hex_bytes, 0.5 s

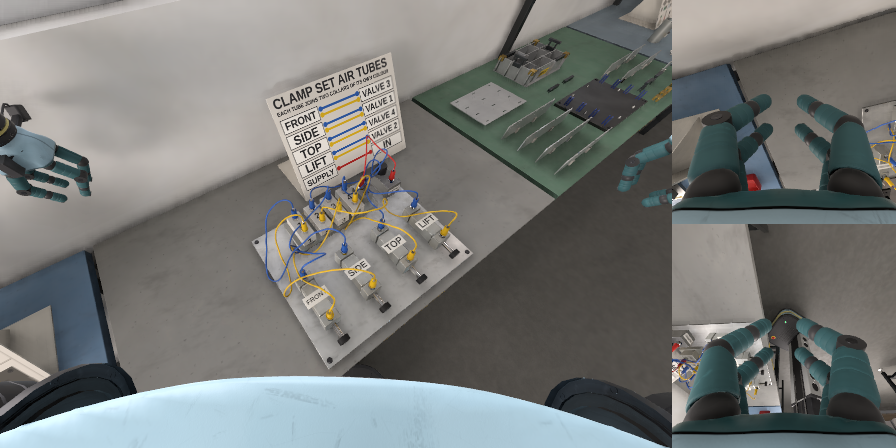R 555 364 306, -12 99 -8, 54 0 -84, 25, tips 19 -20 131, 19 21 131, -19 20 131, -19 -21 131. L -523 396 340, -4 99 11, 94 0 34, 26, tips 19 21 131, 19 -21 131, -19 -21 131, -19 21 131. Base. Head 2 57. Camera 651, 0 84 54, 100 0 0

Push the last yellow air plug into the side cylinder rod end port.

done
